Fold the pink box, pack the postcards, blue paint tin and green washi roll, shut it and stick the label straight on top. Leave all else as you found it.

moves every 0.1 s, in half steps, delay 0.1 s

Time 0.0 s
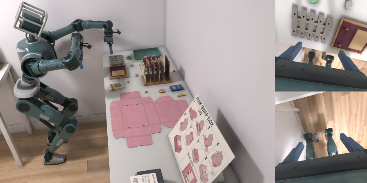C534 R388722684499600500516500401110e393677610 L440722737500600500516500401110e375677774

hold
R500498500 L500498500
R500490500e500490500 L500490500e500490500
R500478500e500478500 L500478500e500478500
R500468500e500466500 L500468500e500466500
R500460500e500460500 L500460500e500460500
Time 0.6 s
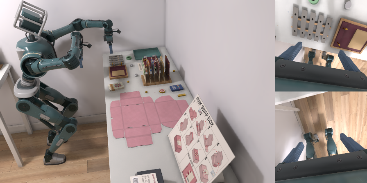C534 R388719684499600500516500401110e393675610 L440719737500600500516500401110e375675774

R500452500e500456500 L500452500e500456500
R500448500e498452501 L500448500e500454497
R500452500e498456501 L500454500e500456497
R500458500e500460500 L500458500e500460500
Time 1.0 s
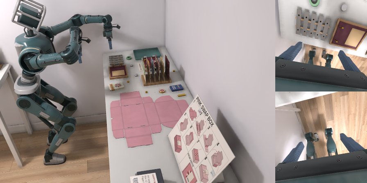C534 R388709684499600500516500401110e393665610 L440709737500600500516500401110e375665774

R500460500e500460500 L500458500e500458500
R500462500e500460500 L500462500e500460500
R500460500e500460500 L500462500e500460500
R500460500e500460500 L500462500e500460500
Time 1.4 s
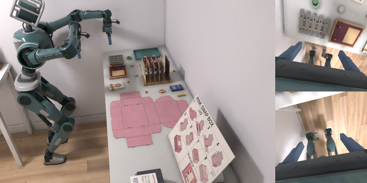C534 R388700684499600500516500401110e393657610 L440700737500600500516500401110e375656773

R500462500e500462500 L500462500e500462500
R500464500e500462500 L500462500e500464500
R500464500e500464500 L500462500e500464500
R500464500e500464500 L500464500e500464500
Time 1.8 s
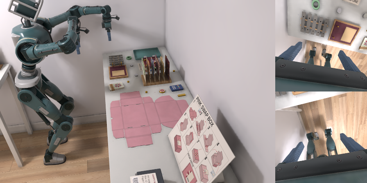C534 R388691684499600500516500401110e393646610 L440691737500600500516500401110e375646773

R500464500e500464500 L500466500e500464500
R500466500e500464500 L500466500e501464502
R500460500e500460500 L500460500e500460500
R500460500e500460500 L500458500e500460500
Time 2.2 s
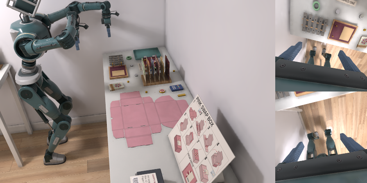C534 R388684684499600500516500401110e393640610 L440684737500600500516500401110e375640773

R500460500e500460500 L500460500e500460500
R500460500e500460500 L500460500e500460500
R500460500e500460500 L500460500e500460500
R500460500e500460500 L500460500e500460500
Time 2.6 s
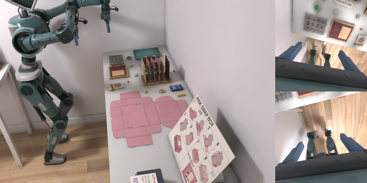C534 R388675684499600500516500401110e393631610 L440675737500600500516500401110e375631773

R500466500e500462500 L500466500e500462503
R500476500e502468499 L500476500e501466504
R500486500 L500488500
hold
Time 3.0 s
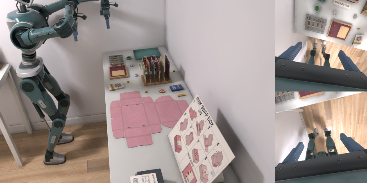C534 R388668684499600500516500401110e393623610 L440668737500600500516500401110e375623774

hold
L500496500
hold
hold
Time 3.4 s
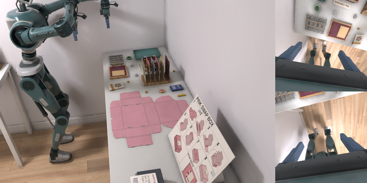C534 R388667684499600500516500401110e393623610 L440667737500600500516500401110e375623774

hold
B500498500
B501496500
B502494500
B503492500
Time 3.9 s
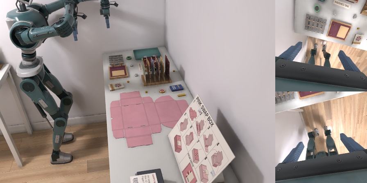C534 R389667683499600500516500401110e393623610 L440667737500600500516500401110e375623773

B503490499
B504487499
B504485499
B505483500
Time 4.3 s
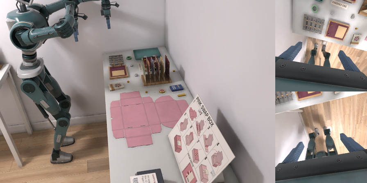C534 R391667678499600500516500401110e396623604 L442667732500600500516500401110e378623767

B506481500
B506479499
B506478499
B507476499
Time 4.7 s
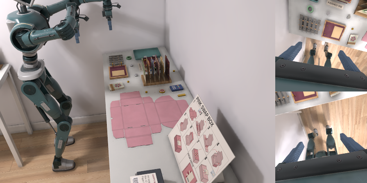C534 R394667672499600500516500401110e399623598 L446667725500600500516500401110e381623761

B508473499
B509471499
L502500499 B509470499
B509469499
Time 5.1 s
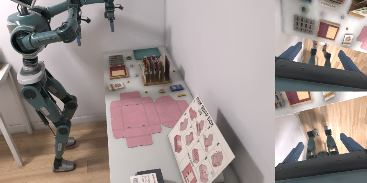C534 R399667661499600500515500401110e403623587 L451667713500600500515500401110e387623751

B509468499
B510467499
B510465498
B511464498
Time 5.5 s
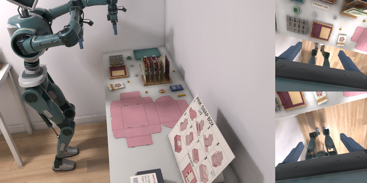C534 R405667647499600500515500401110e409623573 L457667700500600500515500401110e393623737

B511463499
B511462499
B511461499
B512461498
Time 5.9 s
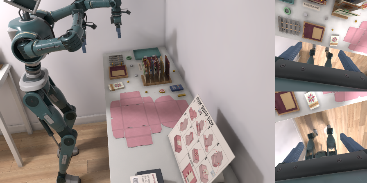C534 R412667632499600500515500401110e416623558 L464667684500600500515500401110e400623722

B512461498
B512460498
B512459499
B512459499
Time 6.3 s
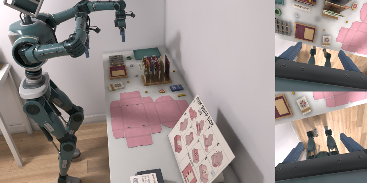C534 R420667615499600500514500401110e423623541 L472667667500600500514500401110e408623705

B512459499
B512459498
B512459498
B512460498
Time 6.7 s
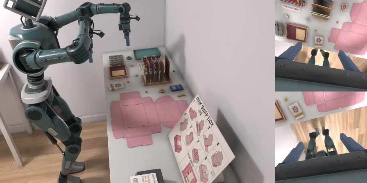C534 R427667598499600500514500401110e430623524 L480667650500600500514500401110e416623688

B511461499
B511462499
B511462499
B511462498
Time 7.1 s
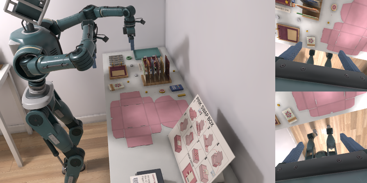C534 R435667581499600500513500401110e437623507 L487667633500600500513500401110e424623671

B511463498
B511464499
B510465499
B510467499
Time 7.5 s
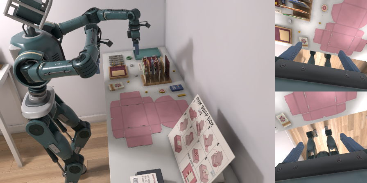C534 R442667563499600500513500401110e445623488 L495667615500600500513500401110e433623652

B509468499
B509470499
B509471499
B508473499
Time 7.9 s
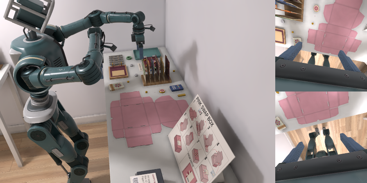C534 R447667552499600500513500401110e449623478 L500667603500600500513500401110e437623642

B507474499
B507476499
B507478499
B506480499
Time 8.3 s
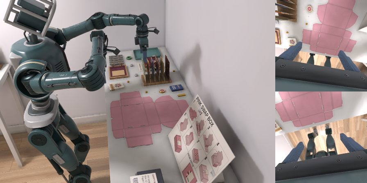C534 R452667540499600500512500401110e454623467 L505667592500600500512500401110e442623631

B505482499
B505484499
B504486500
B503488500
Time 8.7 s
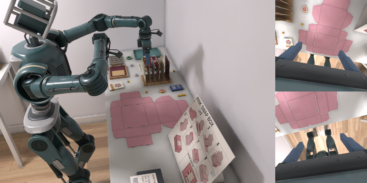C534 R455667532499600500512500401110e457623459 L509667584500600500512500401110e446623623

B503491500
B502493499
B502495500
hold
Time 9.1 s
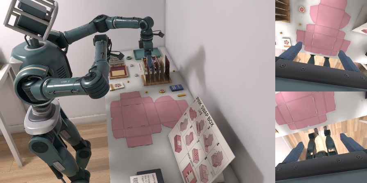C534 R457667528499600500512500401110e458623455 L510667579500600500512500401110e447623619

hold
hold
hold
hold
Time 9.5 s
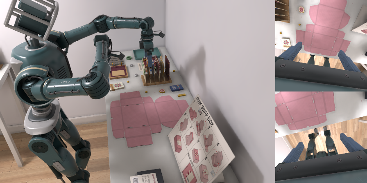C534 R457667528499600500512500401110e459623454 L511667579500600500512500401110e448623618

R515524509503484498485 L499526508500500500470
R530552522506464495500 L495554519497500500500
R543578532509448493500 L494580528
R549592540513440490500 L493594531497500500500
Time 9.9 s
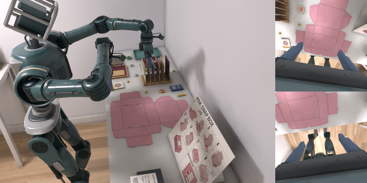C534 R460672530501600502525502403096e460627455 L510673581500600499512499401100e447626622

R549598540513436490500 L490602533497498500500e491544540
R548598541514434489500 L492602535497498500500
R545596541514434489500 L492598535497500500500
R542594541513436487500e503552513 L492596532494500499500
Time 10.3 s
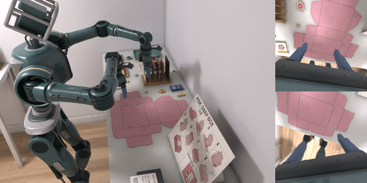C534 R470693539504599513566507425095e462641457 L508694588500600498513498401080e445635630

R539594540513440487500e503544520 L492594532
R536588540511442489500 L493588531497498500500
R536582536511444491500 L494584528
R534578534511446491500 L494582528497500500500
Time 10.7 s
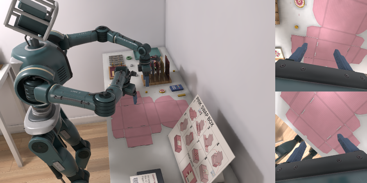C534 R479713547503597524592506462095e463651461 L507714595500600495513495401080e443646635

R532574534511450491500 L493578526497500500500e491536507
R529566531511454491500 L493570523e489528506
R524552524508462494500 L495556519499498498500e492526503
R519540518506470495500 L497544515e494522502
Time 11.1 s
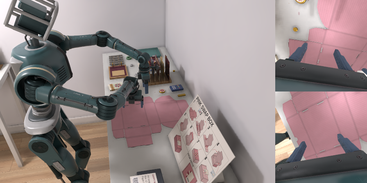C534 R486729554498595532600502500095e463661468 L505731600501600493513493401080e441653637

R510520510 L499522508499500498500e498510501
R502506503502496499500
hold
hold
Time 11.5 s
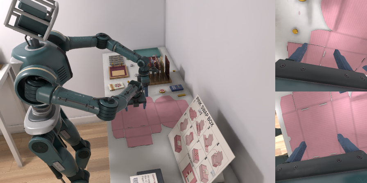C534 R488734557495594534599500514095e462665471 L505737603501600492514492401080e440656637

R500530503 L501524504
R498558504 L502550509498502501500
R495570507 L503562510
R497566505 L505558509500502500500
